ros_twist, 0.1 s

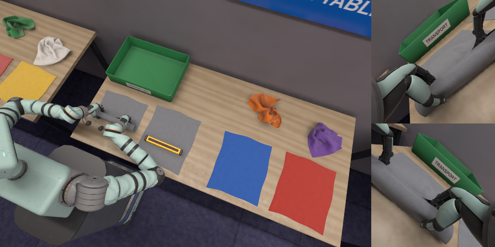R 410 -84 26, 1 14 -99, 100 0 1, 29, tips 12 12 105, 18 54 106, 4 54 106. L 409 76 27, 0 -14 -99, -100 1 0, 29, tips 13 -14 105, 17 -55 106, 4 -56 106. Base. Camera 170 -551 1122, 32 13 -94, 38 -93 0

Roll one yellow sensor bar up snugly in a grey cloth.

right_twist: {linear: {x: 0.015, y: -0.002, z: 0.007}, angular: {x: 0.03, y: 0.68, z: 0.01}}
right_gripper: {position: 0.015}
right_thumb: {thumb_x: 0.000, thumb_y: 0.000, thumb_z: 0.000}
right_index: {index_x: 0.000, index_y: 0.000, index_z: 0.000}
right_middle: {middle_x: 0.000, middle_y: 0.000, middle_z: 0.000}
left_twist: {linear: {x: 0.016, y: 0.004, z: 0.002}, angular: {x: 0.01, y: 0.70, z: 0.01}}
left_gripper: {position: 0.014}
left_thumb: {thumb_x: 0.000, thumb_y: 0.000, thumb_z: 0.000}
left_index: {index_x: 0.000, index_y: 0.000, index_z: 0.000}
left_middle: {middle_x: 0.000, middle_y: 0.000, middle_z: 0.000}
cmd_vel: {linear: {x: 0.000, y: 0.000}, angular: {z: 0.00}}
